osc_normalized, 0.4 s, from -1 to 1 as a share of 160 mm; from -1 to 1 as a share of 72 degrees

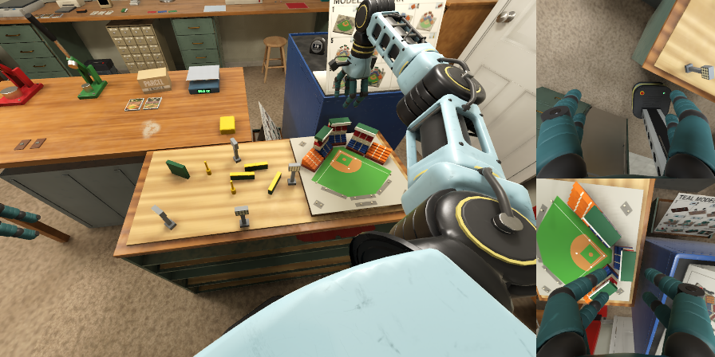R 502 -593 211, 0 -1 -100, 95 -32 0, 48, tips 19 -32 130, 19 32 131, -19 32 131, -19 -32 131. L 467 306 248, 0 0 -100, 0 -100 0, 112, tips 19 66 131, 19 -66 131, -19 -66 131, -19 66 131. Base. Head -32 53. Camera 117 -41 580, 51 -32 -80, -53 -85 0

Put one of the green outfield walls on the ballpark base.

[-0.106, 0.565, 0.198, -0.019, 0.002, 0.174, 0.14, 0.000, 0.002, 0.006, 0.000, 0.000, 0.000, 0.000, 0.000, 0.000, 0.000, 0.000, 0.000, -0.002, 0.002, 0.000, 0.000, 0.000, 0.000, -1.00, 0.000, 0.000, 0.000, 0.000, 0.000, 0.000, 0.000, 0.000, 0.000, 0.000, 0.000, 0.000, 0.000, 0.000, 0.000, 0.000, 0.000]
